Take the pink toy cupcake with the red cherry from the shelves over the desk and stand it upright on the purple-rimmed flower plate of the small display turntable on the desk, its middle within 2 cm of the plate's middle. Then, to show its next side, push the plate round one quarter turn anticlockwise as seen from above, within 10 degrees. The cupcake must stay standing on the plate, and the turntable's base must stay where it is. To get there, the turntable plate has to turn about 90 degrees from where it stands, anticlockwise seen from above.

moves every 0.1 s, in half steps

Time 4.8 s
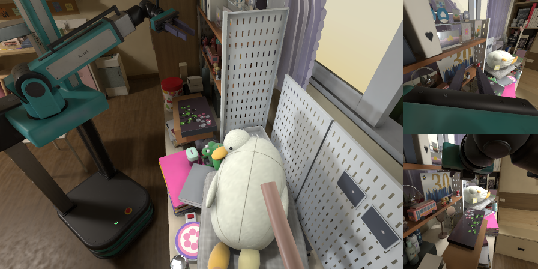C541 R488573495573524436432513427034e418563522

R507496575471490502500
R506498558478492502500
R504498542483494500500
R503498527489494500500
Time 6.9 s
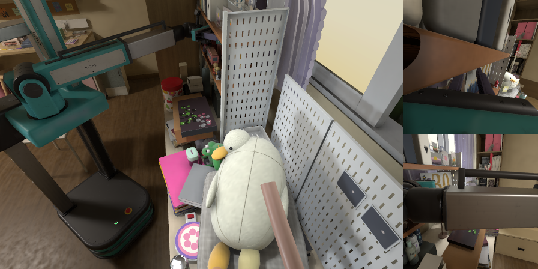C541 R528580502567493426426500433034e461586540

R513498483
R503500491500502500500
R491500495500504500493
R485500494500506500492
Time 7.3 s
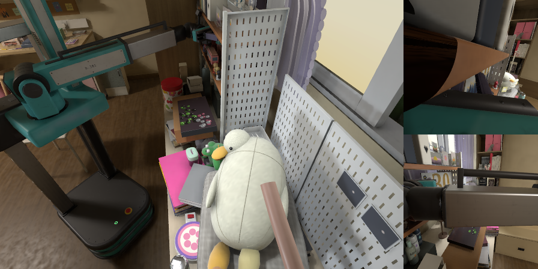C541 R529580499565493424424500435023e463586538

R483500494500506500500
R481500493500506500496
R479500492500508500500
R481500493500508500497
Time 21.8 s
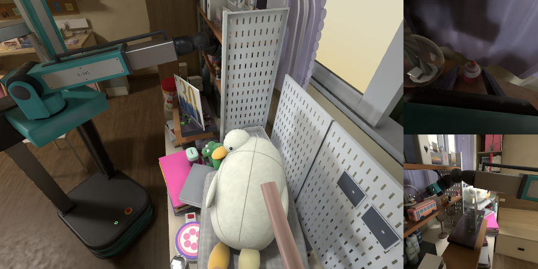C541 R554609503580548537542500409068e474578473

R500500500500500500460
R500500500500500500460
R500500500500500500460
R500500500500500500490
R500500500500500500490
R500500500500500500490
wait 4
R496490499
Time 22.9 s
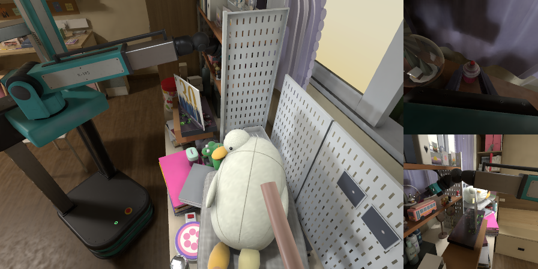C541 R554609503580548537542500409043e474578473

R490480492
R476476472
R460476451501502498500
R446474433501504498500
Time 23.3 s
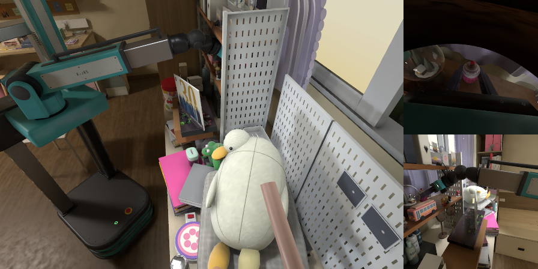C541 R549604497580548536541500409043e468575469

R438474424500506500500
R437472423
R440472425
R441472427
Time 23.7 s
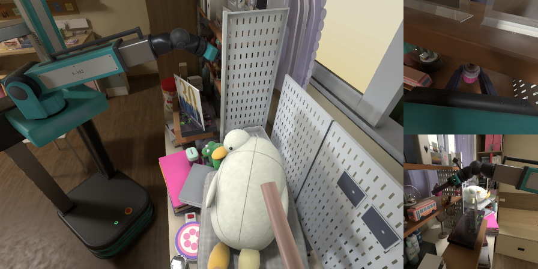C541 R535598481581548534539500408043e454570456

R441470427500496500500
R436470425500492500500
R433472422500490500500
R429476421499488502500
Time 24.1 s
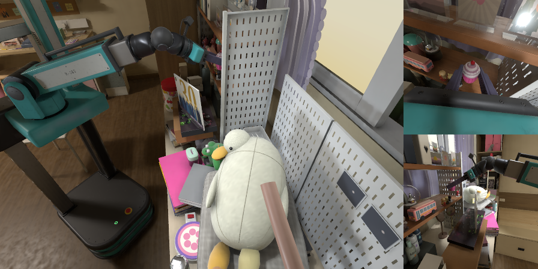C541 R521592465579547538543500410043e442565440

R430478419499488502500
R433482416500488500500
R437488411500490500500
R443496407500492500500
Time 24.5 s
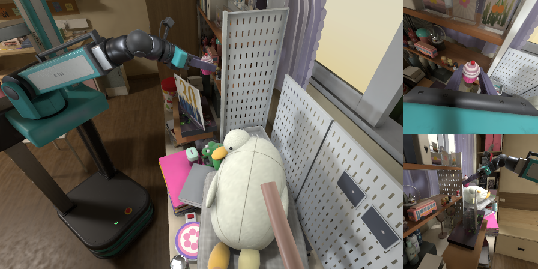C541 R508588449576548544550500413043e430562422

R449504402
R454512400
R458522399499502502500
R464534400499504502500
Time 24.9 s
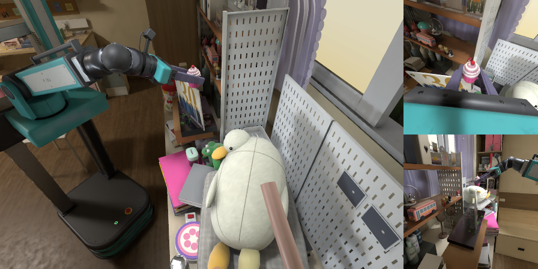C541 R495590425575548546552500415043e422564404

R471544400499506502500
R476552402500510500500
R479558405500512500500
R481564406499514502500
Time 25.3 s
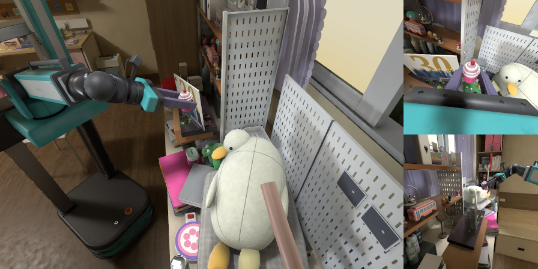C541 R490601404578547542547500412043e415573389

R483566406499514502500
R486568410497516501500
R487570412497518501500
R489574413499518502500
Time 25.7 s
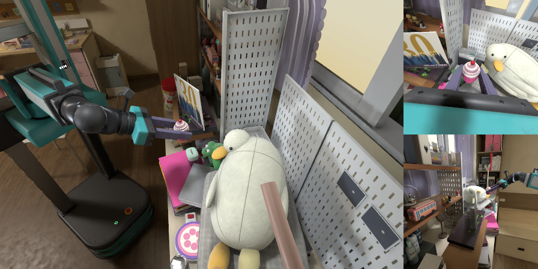C541 R486616384582548532537500407043e410585378

R489576413499518502500
R491576414499520502500
R491576414500520500500
R493576414498520499500
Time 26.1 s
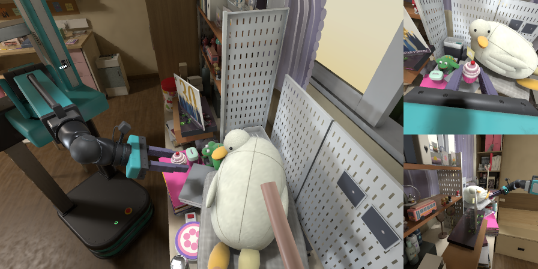C541 R484632366586547521524501403043e407599369

R492578416497522501500
R494578419499522502500
R494578417499520502500
R495576421499520502500
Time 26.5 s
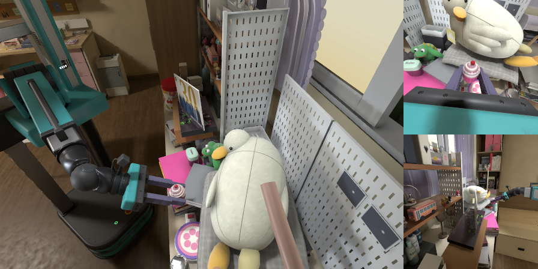C541 R483649348588547508509500400043e405613361

R494568430499518502500
R495554443499516502500
R496540458499512502500
R498524476
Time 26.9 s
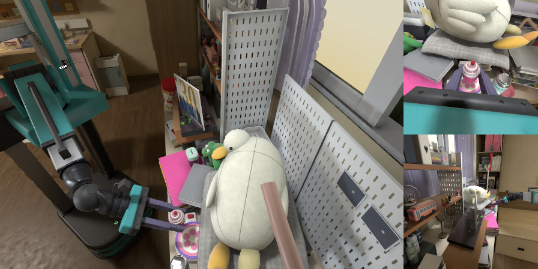C541 R482662335588548498498500400043e405623355

hold
hold
R500500500500502500500
hold
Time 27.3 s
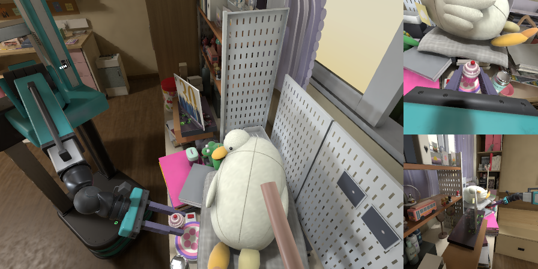C541 R482663334587548497496500400043e405624355

hold
R511520500
R523544500
R535560498
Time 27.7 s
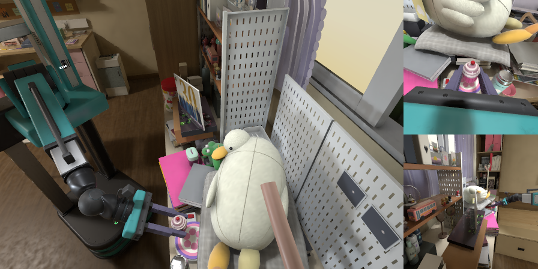C541 R484668334588548497496500400043e408628355

R537562497
R535558498
R529548498
R517536500
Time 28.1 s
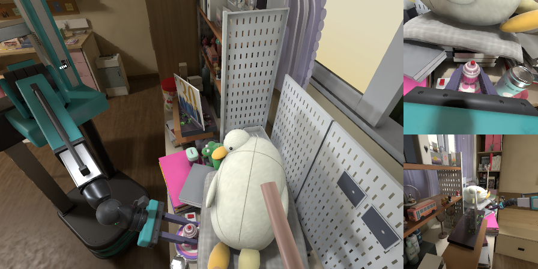C541 R492680333588548497496500400043e415638353

R506526500500500500520
R500514500
R500504500
hold
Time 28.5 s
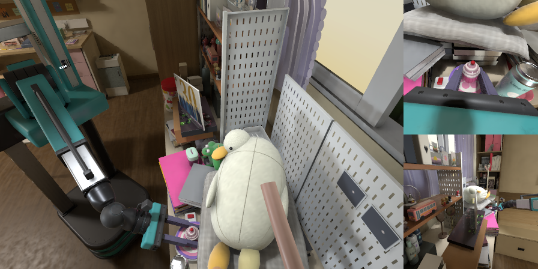C541 R492683333588548497496500400050e415642353

hold
hold
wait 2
R474494501
R448488502500500500487
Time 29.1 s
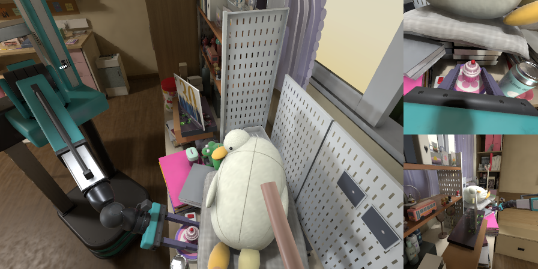C541 R492684333588548497496500400063e414641353

R433484503
R435486502
R459492502
hold
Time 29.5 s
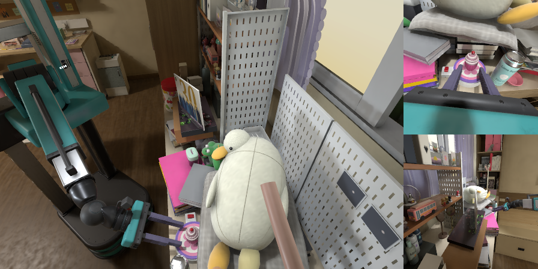C541 R478680334588548496496500400050e402638355

hold
R503502499500500500460
R500500500500500500460
R500500500500500500471
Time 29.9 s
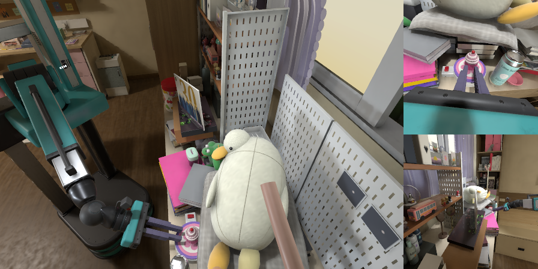C541 R478681334588548497496500400010e402639355

hold
hold
hold
hold
